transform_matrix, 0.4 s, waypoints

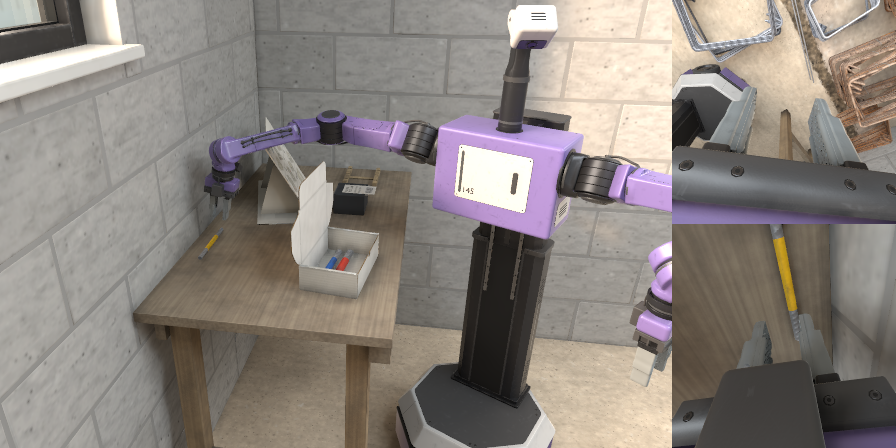R 423 -741 97, 8 -15 -98, 46 -87 18, 30. L 504 468 163, -1 -1 -100, 97 -23 -1, 52. Base. Camera 1444 499 801, -72 -55 -43, -61 79 0
right matrix: 0.884 0.460 0.084 0.423 0.467 -0.871 -0.154 -0.741 0.002 0.176 -0.984 0.097; gripper: 0.030
left matrix: 0.230 0.973 -0.007 0.504 0.973 -0.230 -0.005 0.468 -0.007 -0.005 -1.000 0.163; gripper: 0.052
base: 0.000 0.000 0.000

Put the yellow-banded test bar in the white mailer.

right matrix: 0.871 0.483 0.090 0.452 0.491 -0.858 -0.152 -0.745 0.003 0.176 -0.984 0.035
left matrix: 0.230 0.973 -0.007 0.504 0.973 -0.230 -0.006 0.468 -0.007 -0.005 -1.000 0.162
base: 0.000 0.000 0.001
